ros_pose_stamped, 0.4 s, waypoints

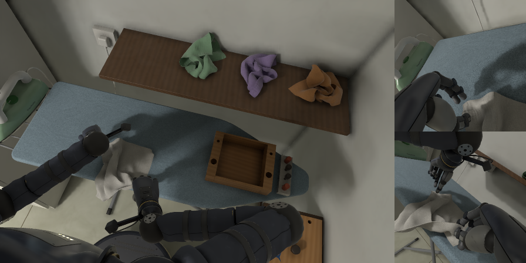R 321 -67 962, 16 26 -95, 89 37 25, 0, tips 20 56 120, 23 64 126, 5 36 118, -10 43 56, -22 42 51. L 465 126 918, -2 -1 -100, -67 -74 2, 24, tips 15 -27 124, 24 -66 125, 6 -66 125, -9 -41 66, -21 -39 59. Base. Camera 120 -253 1833, 47 5 -88, 22 -97 7
right_pose: {position: {x: 0.3213, y: -0.0666, z: 0.9619}, orientation: {x: -0.539, y: -0.828, z: -0.155, w: 0.002}}
right_gripper: {position: 0.0000}
right_thumb: {thumb_x: 0.0198, thumb_y: 0.0563, thumb_z: 0.1204}
right_index: {index_x: 0.0233, index_y: 0.0636, index_z: 0.1260}
right_middle: {middle_x: 0.0047, middle_y: 0.0361, middle_z: 0.1176}
right_ring: {ring_x: -0.0105, ring_y: 0.0431, ring_z: 0.0558}
right_little: {little_x: -0.0220, little_y: 0.0420, little_z: 0.0511}
left_pose: {position: {x: 0.4653, y: 0.1257, z: 0.9175}, orientation: {x: 0.933, y: -0.359, z: -0.007, w: 0.010}}
left_gripper: {position: 0.0244}
left_thumb: {thumb_x: 0.0148, thumb_y: -0.0268, thumb_z: 0.1239}
left_index: {index_x: 0.0237, index_y: -0.0663, index_z: 0.1250}
left_middle: {middle_x: 0.0063, middle_y: -0.0663, middle_z: 0.1249}
left_ring: {ring_x: -0.0095, ring_y: -0.0406, ring_z: 0.0656}
left_little: {little_x: -0.0212, little_y: -0.0389, little_z: 0.0594}
base: {forward: 0.0000, left: 0.0000, turn_left: 0.000}

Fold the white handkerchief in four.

right_pose: {position: {x: 0.3213, y: -0.0665, z: 0.9619}, orientation: {x: -0.539, y: -0.828, z: -0.155, w: 0.002}}
right_thumb: {thumb_x: 0.0211, thumb_y: 0.0853, thumb_z: 0.0997}
right_index: {index_x: 0.0201, index_y: 0.0393, index_z: 0.1157}
right_middle: {middle_x: 0.0038, middle_y: 0.0310, middle_z: 0.1140}
right_ring: {ring_x: -0.0107, ring_y: 0.0434, ring_z: 0.0553}
right_little: {little_x: -0.0213, little_y: 0.0411, little_z: 0.0514}
left_pose: {position: {x: 0.4645, y: 0.1259, z: 0.8968}, orientation: {x: 0.933, y: -0.359, z: -0.003, w: 0.009}}
left_thumb: {thumb_x: 0.0148, thumb_y: -0.0270, thumb_z: 0.1239}
left_index: {index_x: 0.0240, index_y: -0.0668, index_z: 0.1255}
left_middle: {middle_x: 0.0063, middle_y: -0.0664, middle_z: 0.1248}
left_ring: {ring_x: -0.0096, ring_y: -0.0404, ring_z: 0.0651}
left_little: {little_x: -0.0210, little_y: -0.0389, little_z: 0.0593}
